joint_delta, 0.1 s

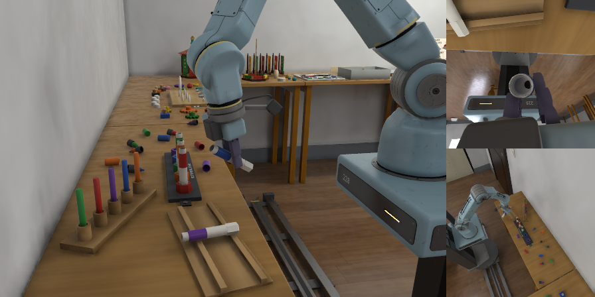R joints 20 36 31 120 -42 53 0, 453 19 115, -21 -7 -98, 30 -95 0, 17. Torso joints 493. Base. Camera 589 703 361, -15 -94 -30, -99 16 0

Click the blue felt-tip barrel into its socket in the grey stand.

R616459525557490363473483
